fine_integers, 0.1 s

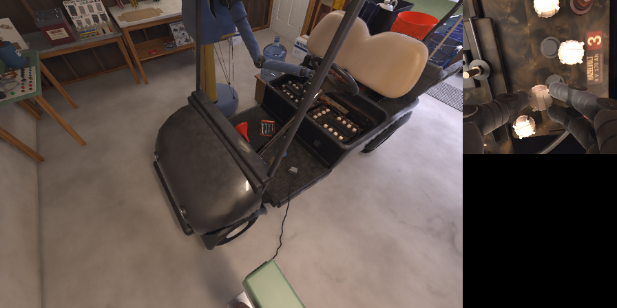R 510 -947 560, 0 0 -100, -17 -99 0, 22, tips 0 -24 176, 15 20 178, -15 21 178. Base. Camera -933 -1978 1822, 29 51 -81, 87 -50 0
51042,-94674,55992,31269,-2653,-63,2235,0,-2427,17598,1517,2042,17776,-1517,2075,17789,0,0,0

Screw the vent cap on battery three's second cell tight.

49319,-95508,56320,31225,3571,-39,595,0,-142,16655,1517,449,17131,-1517,297,17096,-1,0,5
